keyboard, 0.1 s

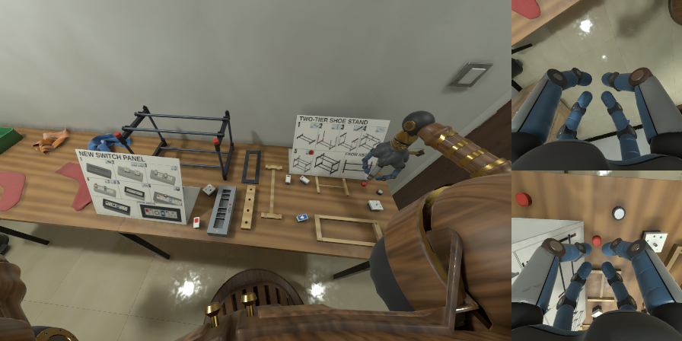R 553 637 486, 0 100 0, -74 0 -67, 30, tips 0 -26 179, 25 0 179, 0 24 178, -25 0 178. L -1019 381 120, 0 100 0, 97 0 23, 30, tips 0 25 179, 25 0 179, 0 -25 179, -25 0 179. Base. Head -13 51. Camera 1531, 0 78 62, 100 0 0

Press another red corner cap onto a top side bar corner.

R> f9 L> x1
